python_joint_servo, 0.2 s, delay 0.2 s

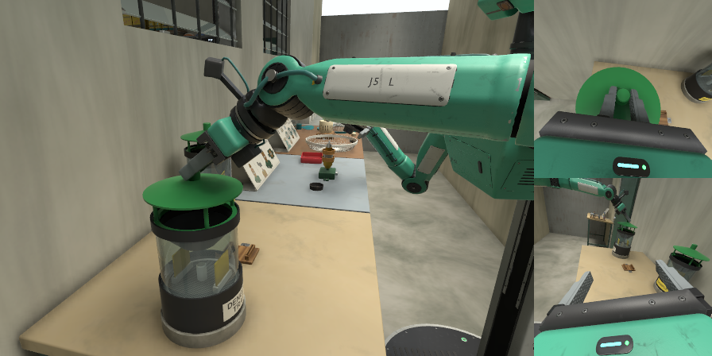R joints 2 30 20 136 -78 70 -57, 438 -223 1112, 42 91 -7, 84 -36 40, 110. L joints 110 63 -107 95 77 -43 -151, 750 391 1138, 77 -16 -62, -21 -98 0, 23. Torso joints 639. Base. Camera 567 873 1290, 12 -94 -32, -99 -12 -1
right.servo_j([0.031, 0.525, 0.348, 2.365, -1.366, 1.215, -0.998])
right.gripper.move(0.110)
left.servo_j([1.921, 1.099, -1.859, 1.661, 1.341, -0.742, -2.639])
left.gripper.move(0.023)
torso.move(0.639)
base.move(0.000, 0.000, 0.000)

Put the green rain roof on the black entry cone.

left.servo_j([1.915, 1.099, -1.859, 1.658, 1.343, -0.738, -2.650])
left.gripper.move(0.000)
